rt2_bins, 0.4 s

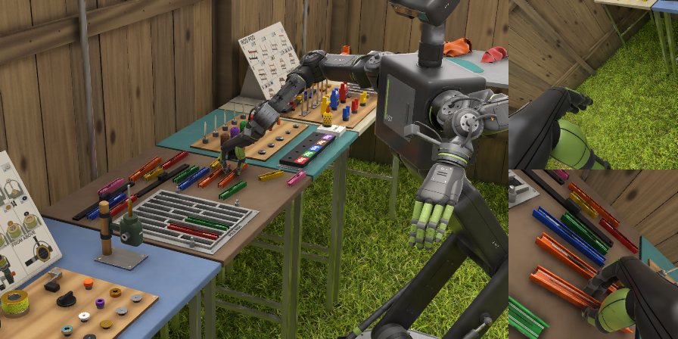R 448 -406 821, 0 0 -100, 76 -65 0, 14, tips 14 32 124, 24 60 126, 6 61 125, -10 41 63, -21 39 57. L 290 528 1058, 1 0 -100, -76 -65 0, 96, tips 15 12 123, 21 -106 124, 4 -106 125, -13 -107 122, -28 -104 102. Base. Camera 1011 1728 1753, -26 -88 -39, -96 28 1

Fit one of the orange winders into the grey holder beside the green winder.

0 131 133 156 127 129 148 255 128 128 128 128 127 128 128 127 128 128 128 125 128 128 126 128 128 128 128 128 128 0 128 128 128 128 128 128 128 128 128 128 128 128 128 128 128 128 128 128
